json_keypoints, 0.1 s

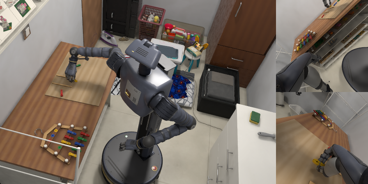R 191 -590 61, 1 0 -100, 75 66 1, 11, tips 15 31 125, 21 57 124, 4 58 125, -11 48 117, -21 39 60. L 199 137 35, 0 0 -100, -50 86 0, 96, tips 15 12 123, 21 -106 124, 4 -106 125, -13 -107 122, -28 -104 102. Base. Camera 870 747 1622, -49 -46 -74, -77 63 11
{"right": {"points": [189.7, -589.7, 180.9, 179.2, -599.9, 60.8, 202.7, -579.6, 61.0], "thumb": [15.0, 31.2, 125.0], "index": [21.0, 57.0, 124.2], "middle": [4.4, 57.6, 124.9], "ring": [-11.2, 47.9, 116.7], "little": [-21.2, 39.1, 59.7]}, "left": {"points": [198.9, 137.0, 155.2, 169.5, 187.1, 35.3, 227.8, 86.8, 35.2], "thumb": [15.1, 12.0, 123.1], "index": [21.1, -105.7, 124.2], "middle": [4.0, -106.2, 125.3], "ring": [-12.5, -106.9, 121.5], "little": [-28.1, -104.4, 102.2]}, "base": [0.0, 0.0, 0.000]}

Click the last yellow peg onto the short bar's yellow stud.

{"right": {"points": [221.2, -556.8, 193.8, 213.8, -562.9, 73.8, 229.1, -550.0, 73.8], "thumb": [13.0, 35.2, 123.0], "index": [20.7, 53.4, 122.9], "middle": [4.5, 55.3, 123.9], "ring": [-11.2, 45.9, 115.7], "little": [-21.1, 39.0, 60.0]}, "left": {"points": [199.2, 137.4, 155.0, 169.8, 187.4, 35.0, 228.1, 87.1, 35.0]}}
